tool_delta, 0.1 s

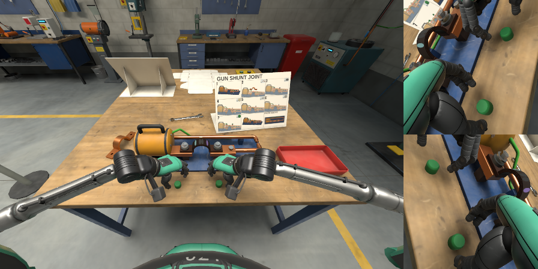R 69 482 247, 0 100 0, -71 0 71, 56, tips 15 11 124, 24 82 125, 7 83 126, -10 41 61, -21 40 55. L -96 479 242, 1 100 0, -70 0 -71, 54, tips 15 -12 125, 24 -82 126, 6 -82 126, -10 -41 60, -22 -40 54. Base. Head 0 42. Camera 520, 0 70 71, 100 0 0

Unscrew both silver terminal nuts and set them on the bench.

R500500494500500500515t500493500i500508500m500507500r500500505l501498503 L500500495500500500516t500509500i500493500m500492500r500501504l501500504 B500500500
